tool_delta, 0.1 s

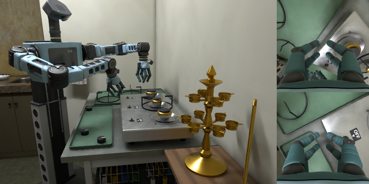R -144 327 1263, 13 91 40, 94 1 -33, 17, tips 18 -16 131, 19 16 131, -19 16 131, -19 -17 131. L 32 270 1373, 0 100 0, 68 0 -73, 17, tips 19 17 131, 19 -17 132, -19 -16 131, -19 16 131. Base. Camera 1302, 0 25 97, 100 2 0

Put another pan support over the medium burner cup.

R500499500500500500501t500500501i500500500m500500500r500499500 L499499499500500500500t500500500i500500500m500499500r500501500 B492489557
